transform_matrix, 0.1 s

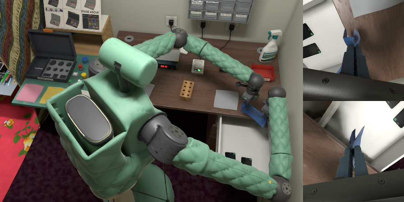R 774 -312 276, 1 0 -100, -99 -11 -1, 6. L 759 -186 276, 1 0 -100, 99 12 1, 2. Base. Camera -247 -638 1673, 33 49 -81, 79 -62 -5
right matrix: 0.112 -0.994 0.007 0.774 -0.994 -0.112 0.004 -0.312 -0.003 -0.008 -1.000 0.276; gripper: 0.006
left matrix: -0.116 0.993 0.010 0.759 0.993 0.116 0.001 -0.186 -0.001 0.010 -1.000 0.276; gripper: 0.002
base: 0.000 0.000 0.000

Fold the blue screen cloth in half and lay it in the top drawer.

right matrix: 0.216 -0.976 0.032 0.767 -0.976 -0.216 0.007 -0.319 0.000 -0.033 -0.999 0.274
left matrix: -0.219 0.975 0.026 0.740 0.976 0.219 0.012 -0.194 0.006 0.028 -1.000 0.273; gripper: 0.000
